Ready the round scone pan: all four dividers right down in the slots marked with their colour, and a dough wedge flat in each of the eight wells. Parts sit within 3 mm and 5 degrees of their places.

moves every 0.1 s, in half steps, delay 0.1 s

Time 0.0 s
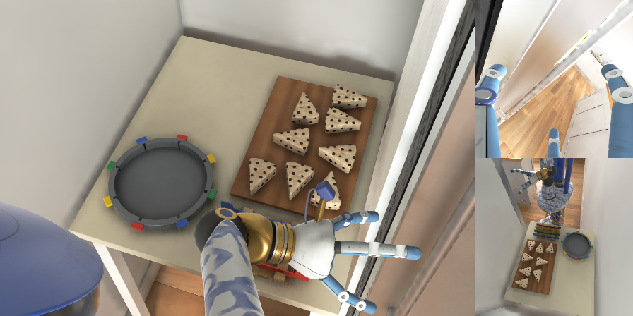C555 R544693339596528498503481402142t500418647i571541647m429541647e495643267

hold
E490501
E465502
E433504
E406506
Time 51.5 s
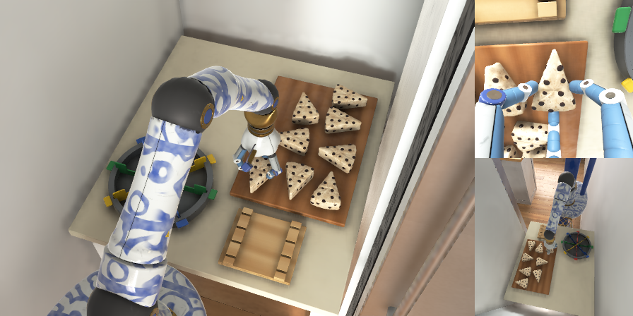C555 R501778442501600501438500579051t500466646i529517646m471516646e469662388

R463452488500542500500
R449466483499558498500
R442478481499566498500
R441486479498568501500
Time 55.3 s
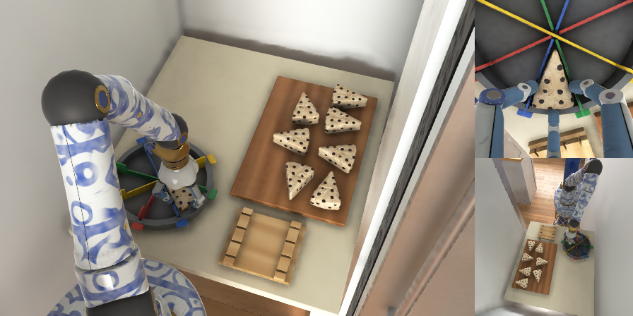C555 R455782424500600502594499533053t500465646i530517646m470517646e432652383

Rm498501500
Rm499501500
R500496500
R500492500
R500482500
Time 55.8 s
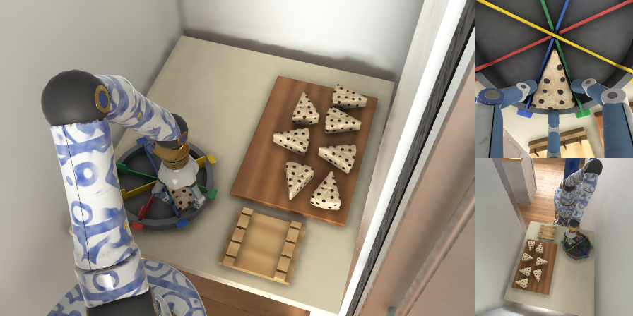C555 R455782424500600502594499533057t500464646i532518647m469518646e432652383

R504468499502500499500
R525452502515502497500
R551446505530504495500
R581452511538506489500
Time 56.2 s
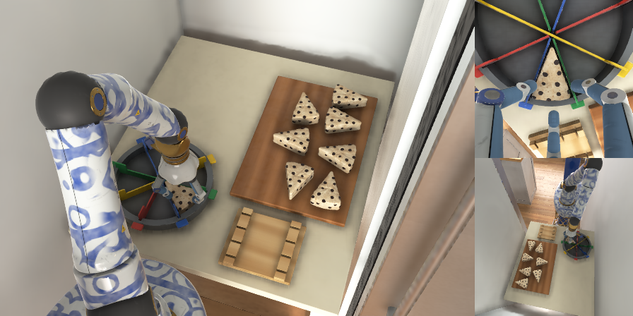C555 R457775425501600506595497532057t500464646i532518647m469518646e433647378

R605462518541508485500
R619474520531508485500
R625482519517508486500
R622488523503510491500
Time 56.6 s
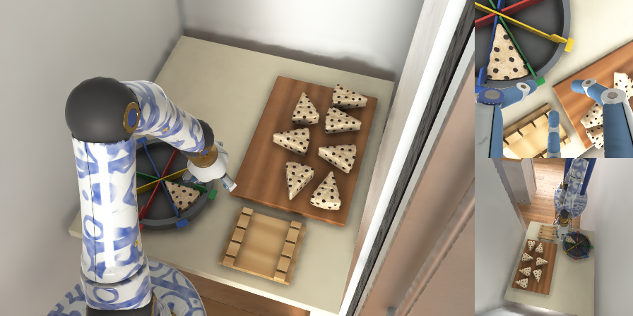C555 R478767429511594532595481524057t500464646i532518647m469518646e448641368

R622496525493510497500
R624504529480510506500
R623512527470508513500e527578592
R606520524464508519500
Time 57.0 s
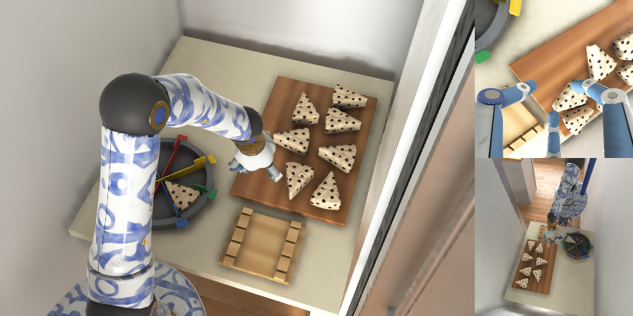C555 R509766435513596523597483518057t500464646i532518647m469518646e458652383

R585528521465506520500
R555530512477504515500
R526528507488502508500
R508516502495500503500
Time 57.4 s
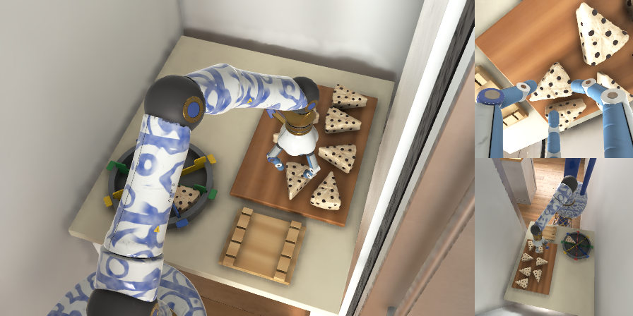C555 R523772438502600502599498517057t500464646i532518647m469518646e467667394

hold
hold
hold
hold
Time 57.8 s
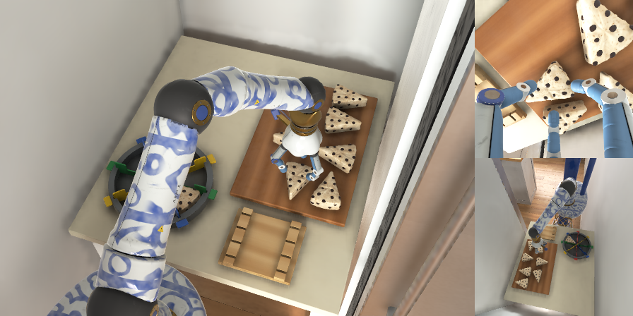C555 R525774438500600500599500517057t500464646i532518647m469518646e468670395

R499510503t500497500i503502500m497502500
R501520504500498500500
R501526504t500497500
R501526502502498499500
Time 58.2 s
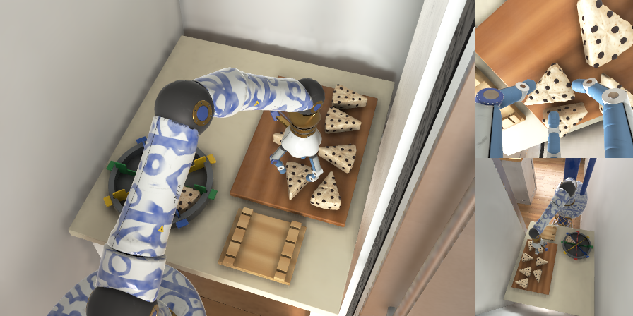C555 R524776438500600500598500517061t500462646i534519647m467519646e469672396

R500524500
R500516500
R500508500
hold
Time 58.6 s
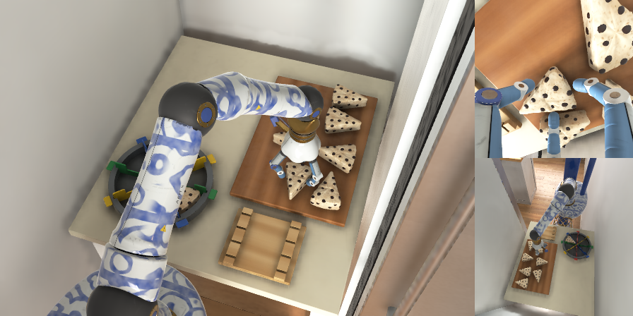C555 R525781439500600500598499518064t500460646i535520647m466520646e470674397

hold
hold
Rt500505500i495497500m505497500
Rt500511500i490494500m509495500
Rt500502500i497498500m503498500
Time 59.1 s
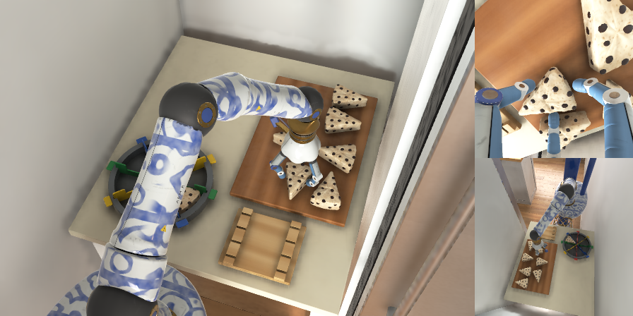C555 R525781439500600500598499518055t500465646i531518647m469518646e470674397

Rt500504499i493496498m507496498
Rt500504499
Rt500507499i493496498m508495498
R500490500
R500476500
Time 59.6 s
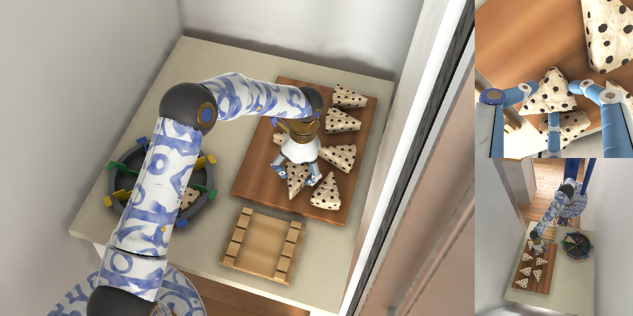C555 R525781439500600500598499518051t500466646i529516646m471517646e470674397

R491458501
R479442504500504500500
R452442510498508501500
R412456519498514501500
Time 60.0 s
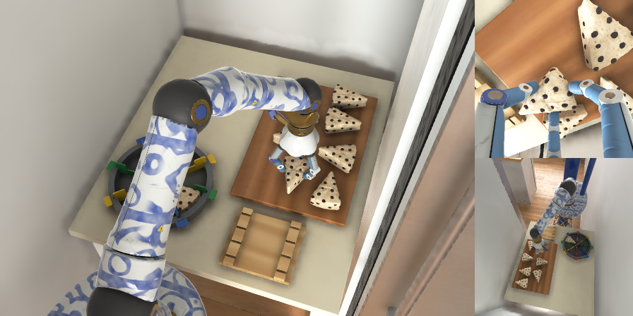C555 R523773439501600501599499517050t500467647i529516646m471517646e467669395

R385470525500518500500
R377480528500518500500
R377488528498518501500e418484496
R377492528498520501500e420490498
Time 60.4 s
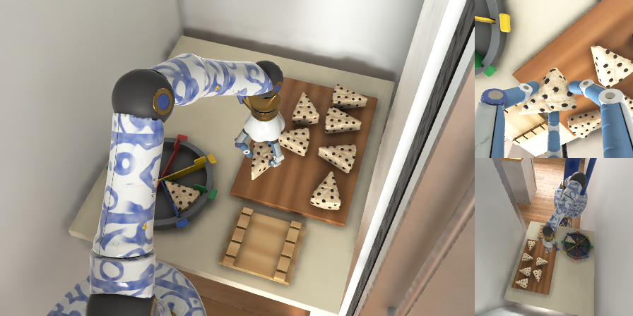C555 R500766444501600501600499506050t500467647i529516646m472516646e452661393

R374496527498520501500
R376500526498520501500
R381508526499518503500
R388514526501516502500
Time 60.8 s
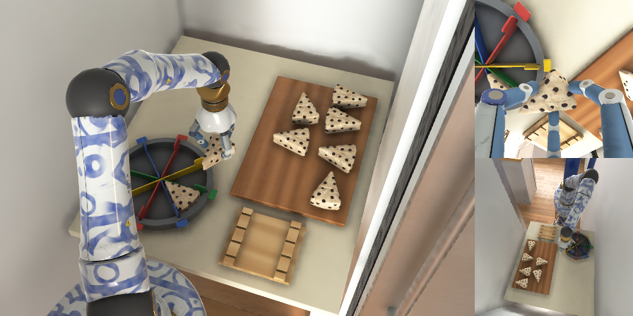C555 R473765449500600500600500490050t500467647i529516646m472516646e435660391

R412518519500514500500
R446522512500508500500
R474518505
R491508501
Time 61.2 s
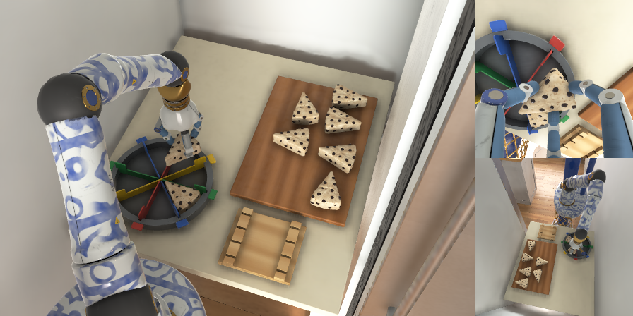C555 R454769453500600500598500481049t500467647i529516646m472516646e425662391

hold
hold
hold
R500498500500502500500
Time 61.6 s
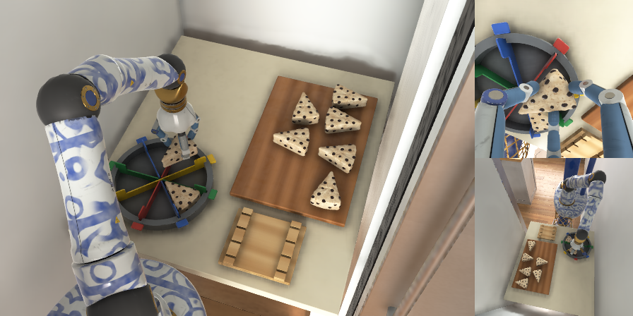C555 R453770454500600500598500481049t500467647i528516646m472516646e425662392

R500500500
R500510500500498500500
R502520499
R502530499502498499500
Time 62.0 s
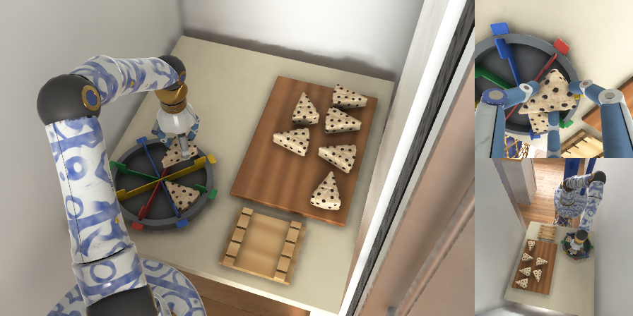C555 R453773454500600500598500481049t500467647i528516646m472516646e425663393

R500536500
R500534500
R500528500
R500522500
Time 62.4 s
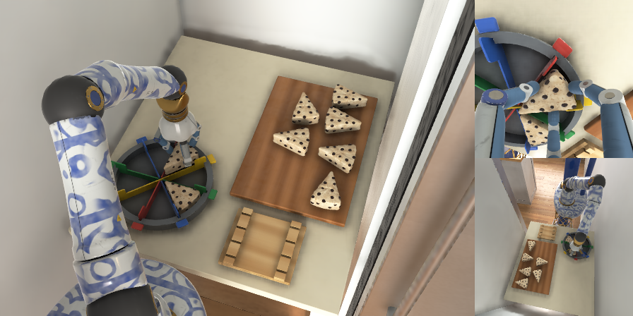C555 R453780454500600501598500481049t500467647i528516646m472516646e425667395

R500516500
hold
hold
hold
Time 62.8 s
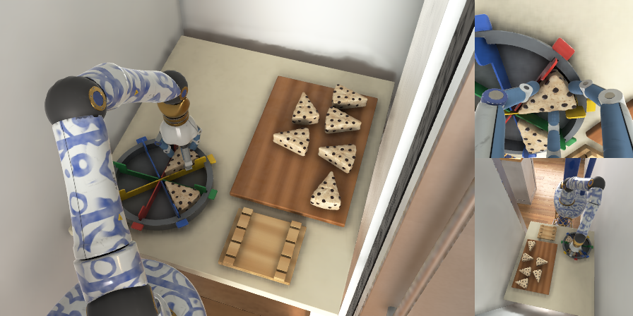C555 R453782454500600501598500481049t500468647i528516646m472516646e425668396

hold
Rt500504499i496497499m504498499
Rt500501500i499499500m501499500
Rt500499500i501500500m499500500
Rt500498500i501501500m499501500
Rt500498500i502501500m498501500
Rt500498500m498501500
Ri501501500m498501500
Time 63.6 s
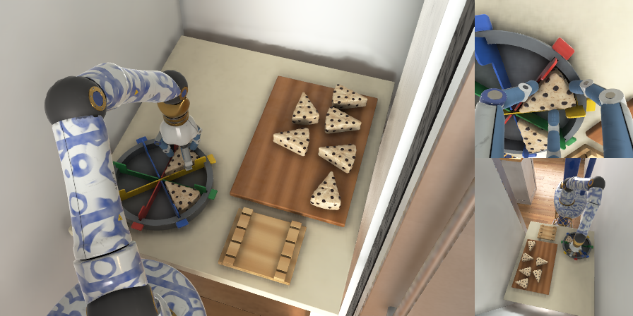C555 R453782454500600501598500481055t500464647i531517646m469517647e425668396

Rt500499500
Rm499501500
R500496500
R500492500
R499482498
R503470498503498501500
